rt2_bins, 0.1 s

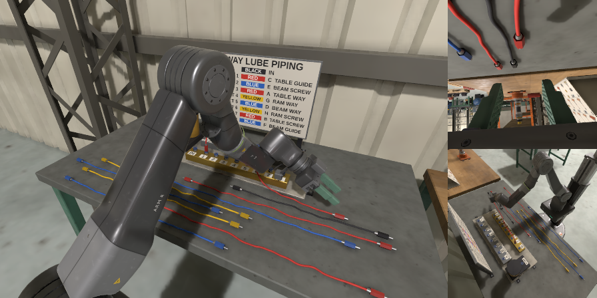R 625 -334 883, 5 -83 -56, 100 6 1, 44. Base. Camera 27 -307 1356, 74 42 -53, 49 -87 0

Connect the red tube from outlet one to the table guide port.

0 129 123 120 128 129 128 203 128 128 128
